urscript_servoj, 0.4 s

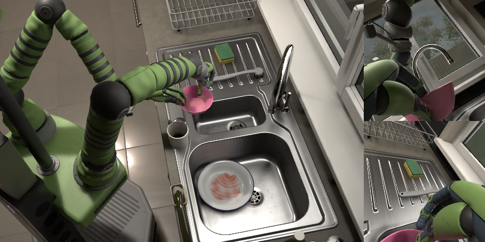R joints 19 -4 8 123 -20 24 -4, 509 -368 1072, -5 0 -100, 100 3 -5, 28, tips 15 19 147, 23 62 144, 6 62 143. L joints -37 48 20 126 0 -67 -26, 420 -330 1053, 45 -68 -58, -33 48 -81, 0, tips 15 -33 146, 23 -48 143, 7 -49 144. Torso joints 459. Camera -336 -948 2301, 45 37 -81, 57 -82 -6
servoj([0.3289, -0.0621, 0.1312, 2.1471, -0.3530, 0.4209, -0.0625]) # right
rq_move(194) # right
set_thumb([0.015, 0.019, 0.147]) # right
set_index([0.023, 0.062, 0.144]) # right
set_middle([0.006, 0.062, 0.143]) # right
servoj([-0.6427, 0.8451, 0.3520, 2.1913, -0.0021, -1.1608, -0.4593]) # left
rq_move(254) # left
set_thumb([0.015, -0.033, 0.146]) # left
set_index([0.023, -0.048, 0.143]) # left
set_middle([0.007, -0.049, 0.144]) # left
set_torso([0.459])

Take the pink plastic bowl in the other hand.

servoj([0.3033, -0.1260, 0.1538, 2.0444, -0.3216, 0.5777, -0.0524]) # right
rq_move(178) # right
set_thumb([0.015, 0.015, 0.147]) # right
set_index([0.023, 0.066, 0.144]) # right
set_middle([0.006, 0.066, 0.144]) # right
servoj([-0.6450, 0.8414, 0.3539, 2.1864, 0.0023, -1.1538, -0.4604]) # left
rq_move(255) # left
set_thumb([0.018, -0.051, 0.144]) # left
set_index([0.021, -0.038, 0.139]) # left
set_middle([0.006, -0.041, 0.140]) # left
